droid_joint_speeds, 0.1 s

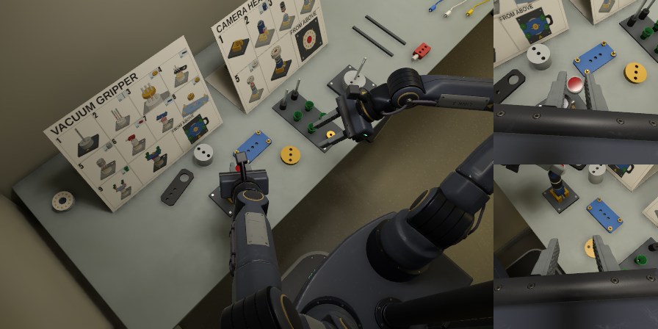R joints 87 38 110 123 141 -48 -20, 395 -163 215, 38 55 -74, 82 -57 0, 46. L joints -5 24 14 121 50 -4 100, 491 28 150, 58 -47 -66, -62 -78 0, 24. Torso joints 510. Base. Camera 221 344 1064, 26 -33 -91, -70 -71 6

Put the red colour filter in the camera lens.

[0.00, -0.01, 0.00, 0.00, 0.00, 0.00, 0.01, 0.58, 0.88, -0.06, 0.68, 0.26, -0.41, -0.17, 0.16, 0.82, 0.000, 0.000, 0.000, 0.00]
